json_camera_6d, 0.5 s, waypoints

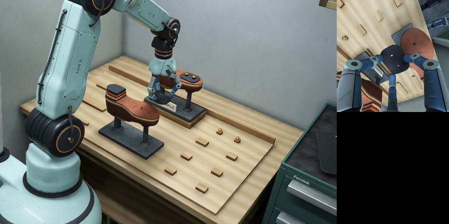R -26 -66 1391, -6 82 56, -99 -14 9, 54, tips 0 -34 146, 32 18 146, -31 16 146. Base. Camera 962, 7 -82 -57
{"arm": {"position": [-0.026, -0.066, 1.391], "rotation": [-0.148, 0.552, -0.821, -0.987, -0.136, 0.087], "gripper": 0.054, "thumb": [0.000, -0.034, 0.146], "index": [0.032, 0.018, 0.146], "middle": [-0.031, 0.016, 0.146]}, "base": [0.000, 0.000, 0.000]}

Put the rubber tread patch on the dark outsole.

{"arm": {"position": [-0.074, -0.068, 1.394], "rotation": [-0.113, 0.556, -0.823, -0.991, -0.125, 0.052], "gripper": 0.040, "thumb": [0.000, -0.030, 0.145], "index": [0.023, 0.013, 0.144], "middle": [-0.024, 0.014, 0.145]}, "base": [0.000, 0.000, 0.000]}
